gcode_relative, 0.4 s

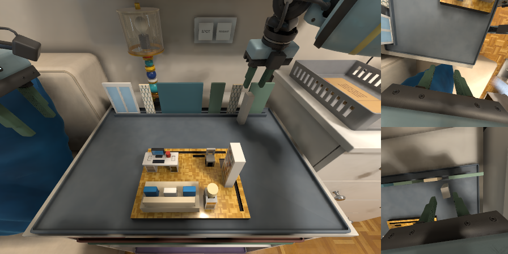R 629 -202 180, 19 3 -98, 11 -99 0, 40. L 435 321 196, 1 -1 -100, -100 5 -1, 45. Base. Head 0 45. Camera 223 0 391, 71 0 -71, 0 -100 0

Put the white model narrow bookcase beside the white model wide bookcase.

T1 G91 G1 X6.5 Y-2.7 Z-7.2 A0.0 B-0.2 C0.0 S39.6
